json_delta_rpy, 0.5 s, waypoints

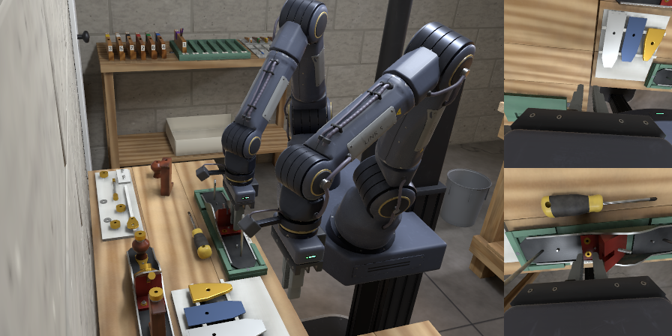R 337 30 910, 0 -3 -100, 1 -100 3, 17. L 353 407 1030, 0 0 -100, 0 -100 0, 17. Base. Camera 651 1018 1612, -29 -83 -47, -95 30 6

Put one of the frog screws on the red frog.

{"right": {"position": {"x": 25.9, "y": -33.7, "z": 69.7}, "rotation": {"roll": -0.1, "pitch": -0.1, "yaw": 0.0}}, "left": {"position": {"x": -0.3, "y": -0.2, "z": 0.2}}}
